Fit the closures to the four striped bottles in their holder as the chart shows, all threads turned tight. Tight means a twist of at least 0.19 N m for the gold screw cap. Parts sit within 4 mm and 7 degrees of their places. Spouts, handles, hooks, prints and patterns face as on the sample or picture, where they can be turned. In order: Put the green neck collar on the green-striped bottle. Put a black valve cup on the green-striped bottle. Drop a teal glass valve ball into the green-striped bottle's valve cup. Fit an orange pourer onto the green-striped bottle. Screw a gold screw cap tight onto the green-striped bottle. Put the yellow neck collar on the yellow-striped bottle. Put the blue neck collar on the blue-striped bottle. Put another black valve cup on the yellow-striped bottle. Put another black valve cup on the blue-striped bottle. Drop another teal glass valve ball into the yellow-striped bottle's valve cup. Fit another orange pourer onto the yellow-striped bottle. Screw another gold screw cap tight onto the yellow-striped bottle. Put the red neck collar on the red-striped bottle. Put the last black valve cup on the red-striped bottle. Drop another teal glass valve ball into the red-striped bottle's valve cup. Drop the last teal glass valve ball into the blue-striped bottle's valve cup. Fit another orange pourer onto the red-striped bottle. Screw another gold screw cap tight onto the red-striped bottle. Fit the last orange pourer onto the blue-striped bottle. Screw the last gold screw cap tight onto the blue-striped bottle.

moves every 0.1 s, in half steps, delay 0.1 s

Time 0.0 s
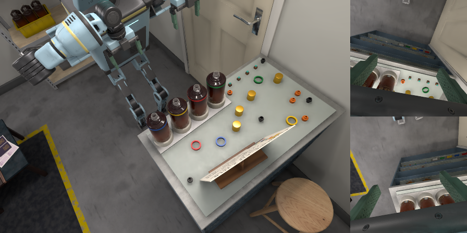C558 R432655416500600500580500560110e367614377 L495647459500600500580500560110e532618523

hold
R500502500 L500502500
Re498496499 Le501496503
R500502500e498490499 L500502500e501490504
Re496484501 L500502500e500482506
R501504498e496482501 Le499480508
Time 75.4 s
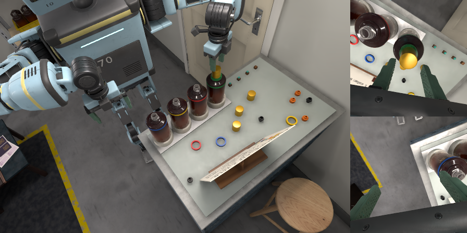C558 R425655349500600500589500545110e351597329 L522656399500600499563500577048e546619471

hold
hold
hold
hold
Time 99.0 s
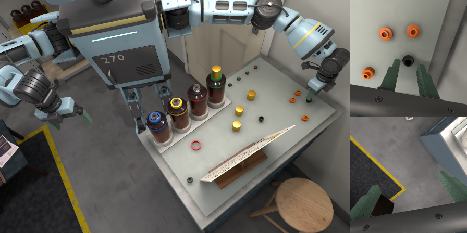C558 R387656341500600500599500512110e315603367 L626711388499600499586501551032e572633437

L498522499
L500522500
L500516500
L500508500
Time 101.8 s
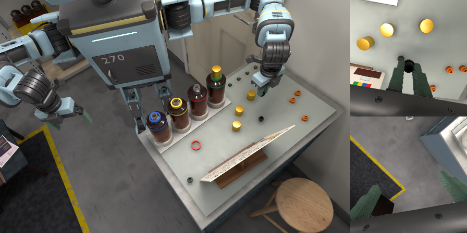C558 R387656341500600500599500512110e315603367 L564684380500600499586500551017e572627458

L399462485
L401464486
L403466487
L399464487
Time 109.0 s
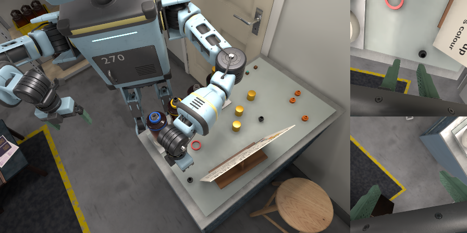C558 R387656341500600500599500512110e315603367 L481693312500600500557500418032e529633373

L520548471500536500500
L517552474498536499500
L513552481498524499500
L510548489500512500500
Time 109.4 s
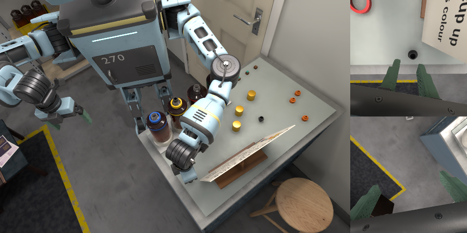C558 R387656341500600500599500512110e315603367 L485703305500600500532500405032e525639371

L504530495
hold
hold
hold
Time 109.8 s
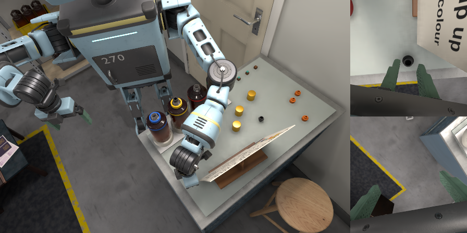C558 R387656341500600500599500512110e315603367 L486710304499600500527500404032e523642371

L500508500
L500518500
L499524502e496504499
L497522501
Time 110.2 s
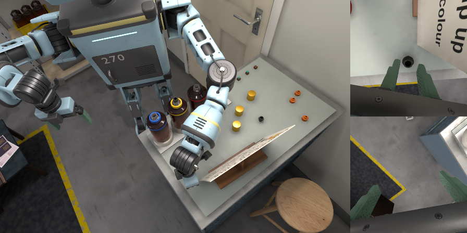C558 R387656341500600500599500512110e315603367 L486712304500600500527500404032e522643371

L498514499
L500510500
hold
hold
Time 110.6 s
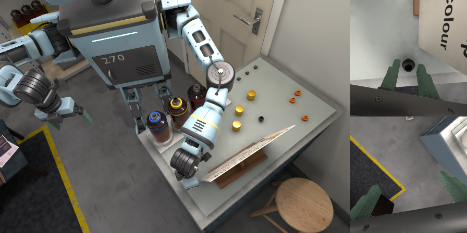C558 R387656341500600500599500512110e315603367 L486716304500600500527500404032e522644371

L500500500500500500468
hold
hold
hold
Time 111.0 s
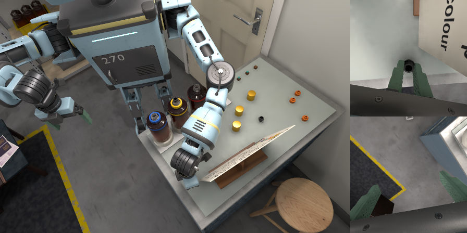C558 R387656341500600500599500512110e315603367 L486716304500600500527500404017e522644371

hold
hold
L497484503
L494462511500498500500
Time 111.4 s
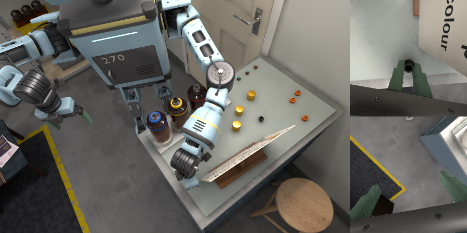C558 R387656341500600500599500512110e315603367 L486716304500600500527500404017e522644371

L488440523500490500500
L482426536500480500500
L474418546500476500500
L470420551502474501500e528458511
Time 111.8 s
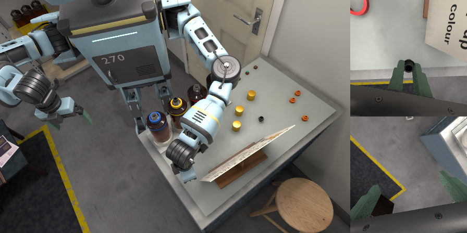C558 R387656341500600500599500512110e315603367 L483704308500600499535499406017e527639372

L469424555502474501500
L466422558502474501500
L465424560502474501500
L467424561500474500500
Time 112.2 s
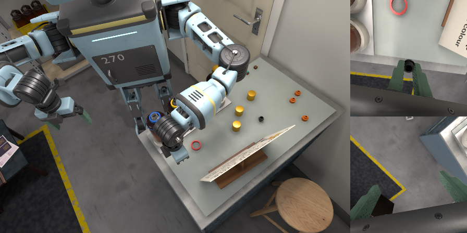C558 R387656341500600501599500512110e315603367 L477687320500600499552499414017e533630375

L467428561502474501500
L464430562502474501500e503460503
L462428563502474501500
L461434567502474501500
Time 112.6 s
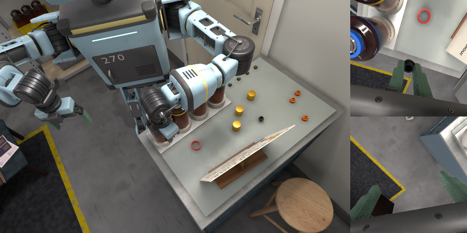C558 R387656341500600501599500512110e315603367 L470671334500600499567499426017e535623376

L459454571502474501500
L459474571500476500500
L468490559500482500500
L475498542502488501500
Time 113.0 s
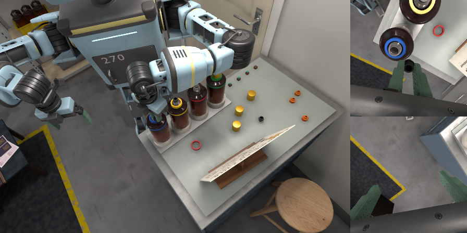C558 R387656341500600500599500512110e315603367 L461661349500600499580499440017e533617376

L486500523
hold
hold
hold
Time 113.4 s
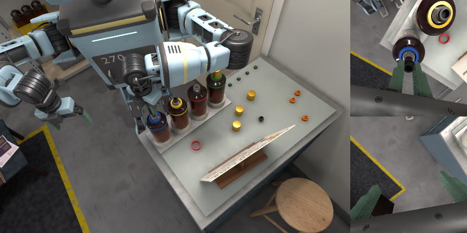C558 R387656341500600500599500512110e315603367 L458661355500600500583500445017e532616375

hold
L500508500
L500514500
L500514500
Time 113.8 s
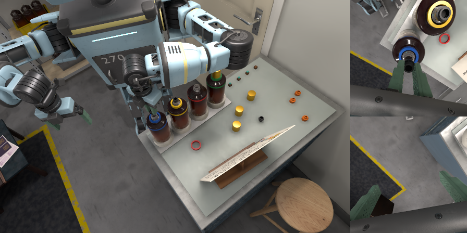C558 R387656341500600500599500512110e315603367 L458661355500600500583500445017e532617375

L500510500
L500510500
L500508500e502496501
L500506500
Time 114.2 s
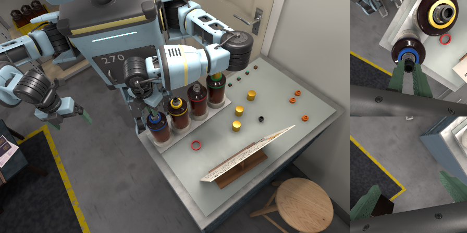C558 R387656341500600500599500512110e315603367 L458664355500600500583500445017e532618375

hold
hold
hold
L500510500
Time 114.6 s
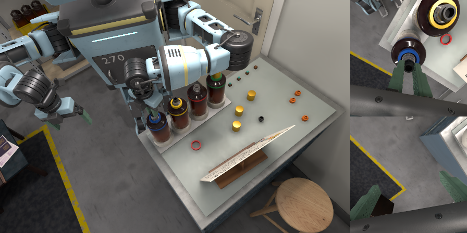C558 R387656341500600500599500512110e315603367 L458665355500600500583500445017e533617375

L500522500
L500530500
L502534501
L502534501
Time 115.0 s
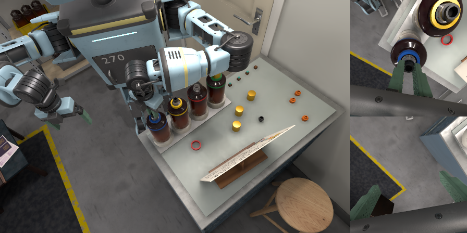C558 R387656341500600500599500512110e315603367 L458667355499600499583500445017e533619375

hold
L502520501
L502506501
L500502500
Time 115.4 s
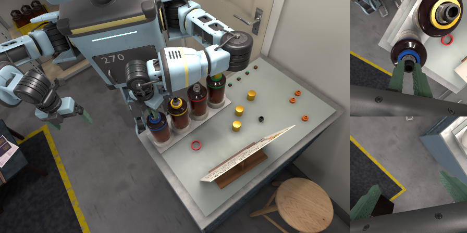C558 R387656341500600501599500512110e315603366 L458667355499600499583500445017e533619375

hold
hold
hold
L500502500500500500512
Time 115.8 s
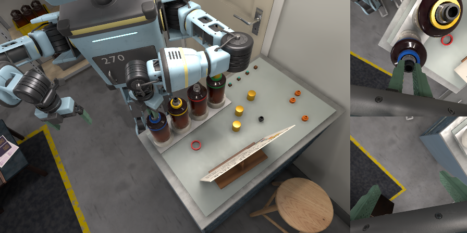C558 R387656341500600500599500512110e315603367 L458667355499600499583500445017e533619375

hold
L500500500
L500498500
hold
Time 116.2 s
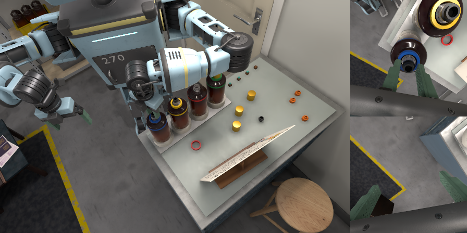C558 R387656341500600500599500512110e315603367 L458667355499600499583500445029e533619375

hold
L500498500
L500488500
L506476500500500500497
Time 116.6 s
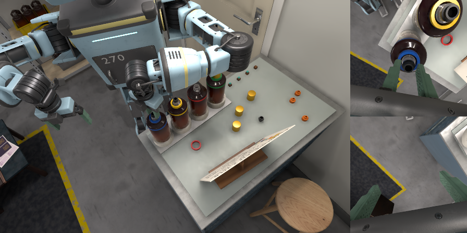C558 R387656341500600500599500512110e315603367 L458667355499600499583500445029e533619375

L530476504500498500500
L558482509
L583488517500496500500
L598492522500494500500e576498568
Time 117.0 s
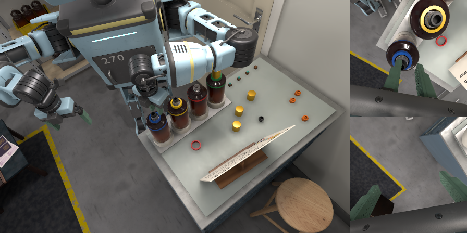C558 R387656341500600500599500512110e315603367 L464662355499600499584500445026e538617379

L603496526
L600496529501496498500
L599500533501494498500
L599500538500494500500
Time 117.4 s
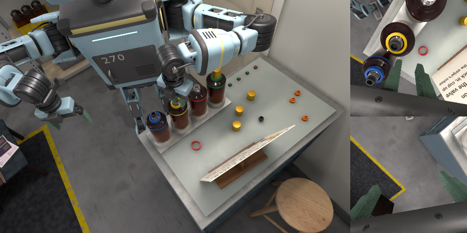C558 R388656341500600500599500512110e315603367 L486661361500600499586500448026e555618395

L597502543500496500500
L594506546501496498500
L591510550503494499500
L588512551502494501500
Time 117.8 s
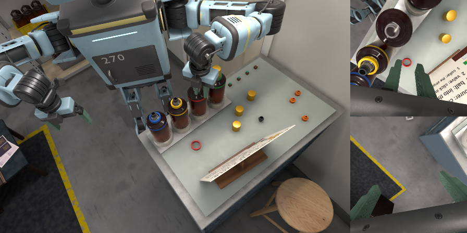C558 R388656341500600500599500512110e315603367 L504661368499600499587500451026e567621417

L587518556500494500500
L583524562501496498500
L580528565501496498500
L575532565500494500500
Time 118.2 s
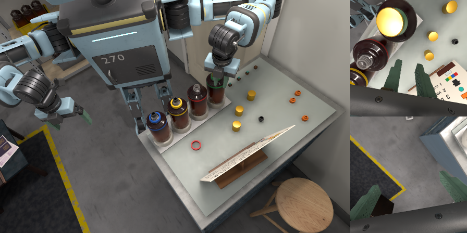C558 R388656341500600500599500512110e315603367 L526665382500600499589500455026e572625442

L570538568500494500500e484512617
L567542571501494498500
L561544571500496500500
L556548572500496500500
